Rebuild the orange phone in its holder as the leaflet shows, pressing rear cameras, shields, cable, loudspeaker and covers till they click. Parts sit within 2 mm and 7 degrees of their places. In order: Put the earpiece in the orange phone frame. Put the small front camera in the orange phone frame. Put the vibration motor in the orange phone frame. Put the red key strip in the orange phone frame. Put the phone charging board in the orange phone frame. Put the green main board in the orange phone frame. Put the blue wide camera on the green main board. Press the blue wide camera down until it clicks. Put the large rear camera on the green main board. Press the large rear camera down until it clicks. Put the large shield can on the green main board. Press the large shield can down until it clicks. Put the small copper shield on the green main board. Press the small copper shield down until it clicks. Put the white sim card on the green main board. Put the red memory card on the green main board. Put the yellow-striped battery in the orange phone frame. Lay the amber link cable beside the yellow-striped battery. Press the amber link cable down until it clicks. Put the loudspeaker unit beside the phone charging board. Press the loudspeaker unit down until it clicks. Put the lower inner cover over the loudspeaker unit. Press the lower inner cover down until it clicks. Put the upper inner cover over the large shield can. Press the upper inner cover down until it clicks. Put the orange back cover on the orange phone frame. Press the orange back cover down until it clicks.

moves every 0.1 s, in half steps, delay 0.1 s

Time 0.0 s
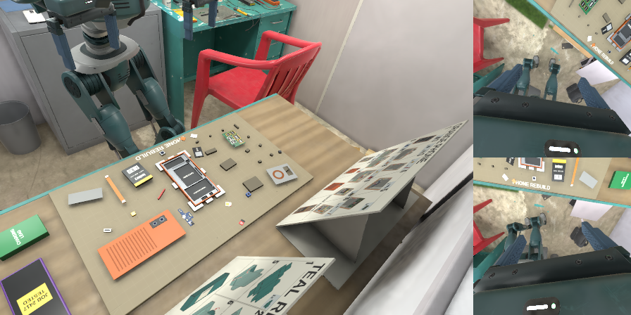C545 R434580398499600500452500412110e360534398 L487586458500600501452500413110e505542530

hold
B504497504
B514491516
B528483531
B540477543
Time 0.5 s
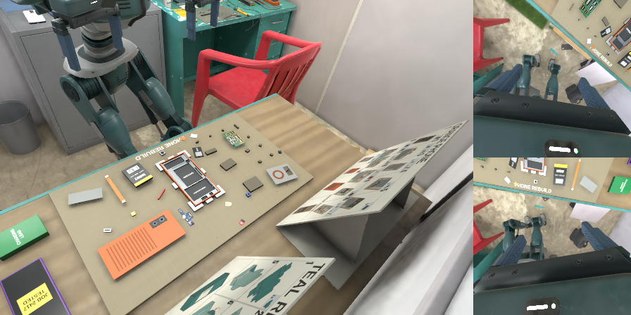C545 R439580396500600500455500411110e363534395 L490585457500600500454500411110e506542529

B547473550
B549472552
B544475549
B535480539
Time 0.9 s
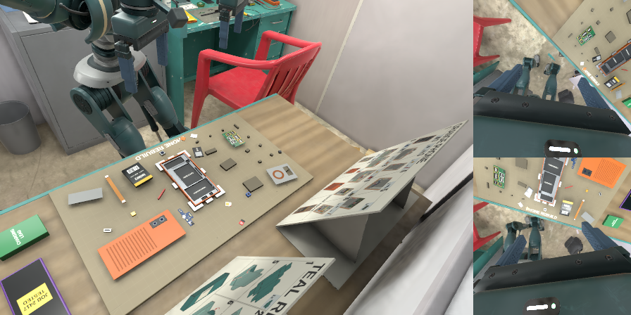C545 R470580383499600500468500405110e392534373 L511586451500600501468500405110e515542526

B522487525
B509494510
hold
hold
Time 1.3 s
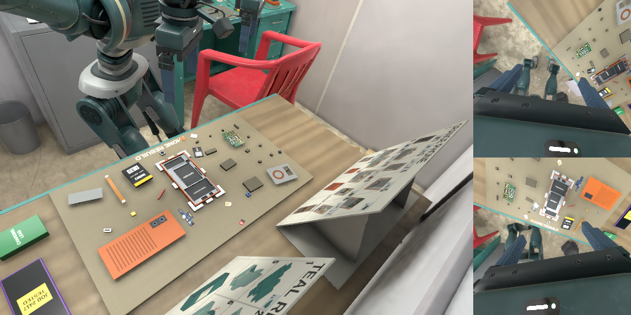C545 R483581379499600500475500403110e411534362 L520586450500600501474500404110e521542524

hold
hold
hold
hold
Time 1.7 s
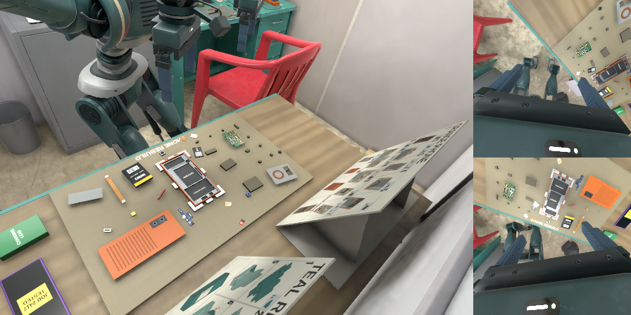C545 R482580379499600500474500403110e410534362 L519586450500600501473500404110e521542524

R500500500500500500460
R500502498500502500460
R496506496500504500460
R490516490500508500460
R485528479500514500460
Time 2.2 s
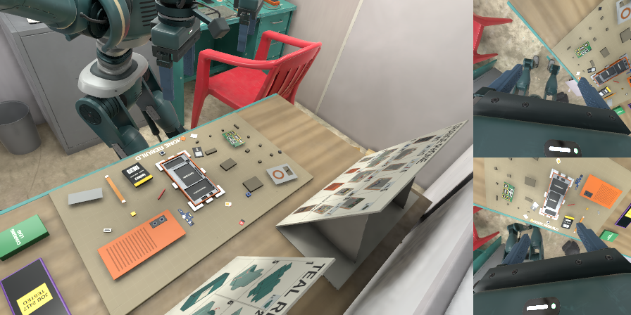C545 R482582378500600500471500404082e409536361 L519586450500600500473500404110e521542524

R475546467500524500460
R469554459500530500460
R475546467500526500461
R485530477500518500500
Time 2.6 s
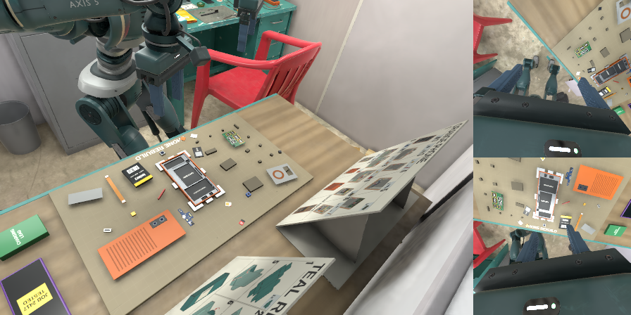C545 R477591372500600501456500410051e405546358 L519586450500600500473500404110e521542524

R487524484500514502500
R487522484500512502500e502576486
R487522484498512500500e517616485
R488522486498512500500e520608491
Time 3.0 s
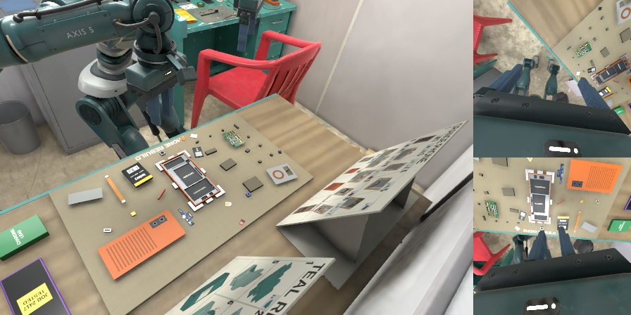C545 R474596368500600501447500415025e403560355 L519586450500600500473500404110e521542524

R488524486500512500500e506566500 Le500498502
R487526482500514500500e488532506
R483530477500518502500e480528507
R481530475500520500500e478530509
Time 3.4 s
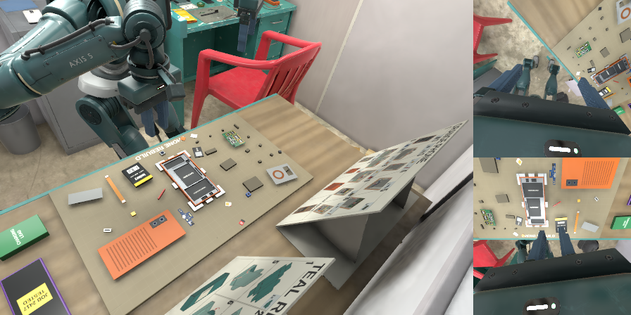C545 R471601364500600501438500421025e404577354 L519585450500600500473500404110e521542524

R481532475500518500500e478532509
R481534475498520500500e476534511
R473548463498530500500e469544517
R462568449500540500500e453548526
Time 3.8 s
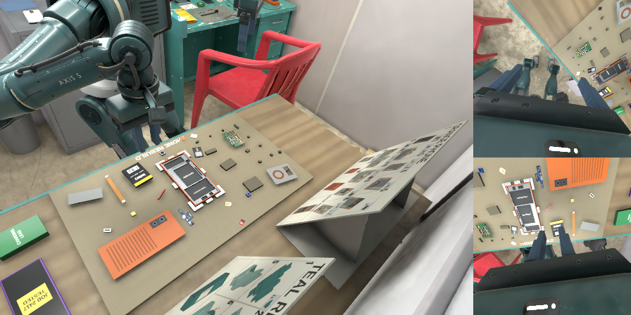C545 R467608359500600500427500432025e400584356 L519585450500600501473500404110e521542524

R456580442502544500500e445538530
R456580440500546500500e445518528
R456578440498546500500e455516526
R456572442498546500500
